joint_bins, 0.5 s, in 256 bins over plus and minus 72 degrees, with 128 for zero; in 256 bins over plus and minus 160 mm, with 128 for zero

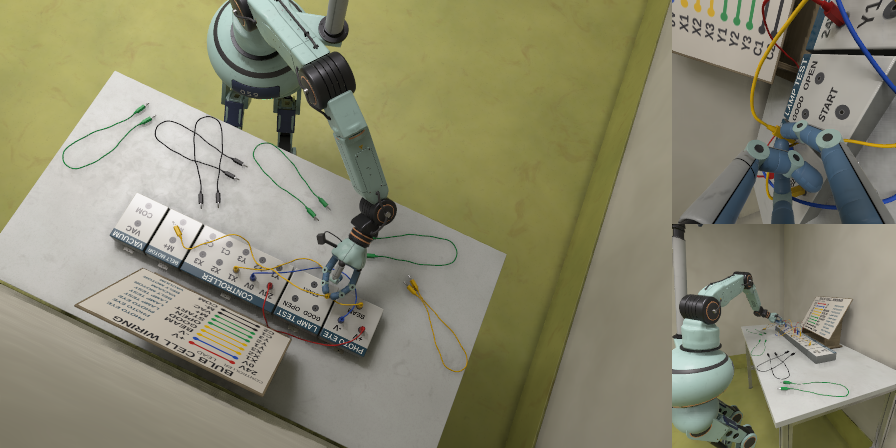R joints -36 56 74 -95 55 -39, 667 274 111, 81 -38 -44, -32 34 -88, 17, tips 0 27 99, 7 0 144, -15 5 146. Torso joints 269. Base. Camera 946 158 1531, -31 8 -95, -9 99 11

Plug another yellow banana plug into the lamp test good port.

130 130 126 123 129 124 4 128 128 128 128 128 128 128 128 128 128 128 128 128
